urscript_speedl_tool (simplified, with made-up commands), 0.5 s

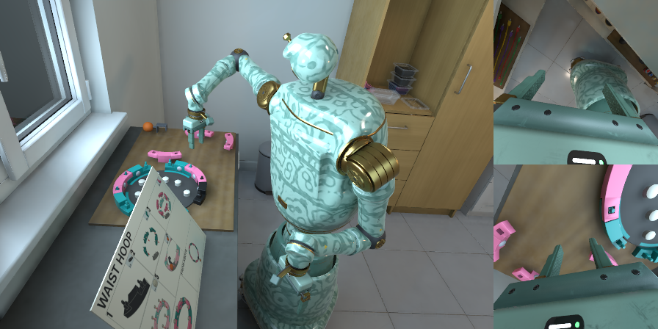R -156 645 1128, 0 100 0, -53 0 -85, 50. L 204 841 580, 0 100 0, -45 0 89, 110. Base. Camera 1533, 5 54 84, 100 -8 0

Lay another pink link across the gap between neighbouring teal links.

right: speedl(in_tool([-0.147, -0.210, 0.000, 0.00, 0.01, -0.63]), a=5)
right: rq_move(138)
left: speedl(in_tool([0.000, 0.000, 0.000, 0.00, 0.00, 0.00]), a=5)
left: rq_move(0)
set_base([0.000, 0.000, 0.000])
